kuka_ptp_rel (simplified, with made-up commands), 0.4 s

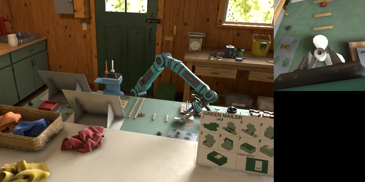R joints -47 34 75 -34 99 -50, 703 515 61, 13 -67 -73, -98 -18 0, 56. Base. Camera 2324 491 967, -89 -20 -41, -23 97 2

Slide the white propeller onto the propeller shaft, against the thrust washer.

PTP_REL {A1 -0.02, A2 0.10, A3 0.01, A4 -0.01, A5 0.03, A6 0.03}
GRIP(30.7)
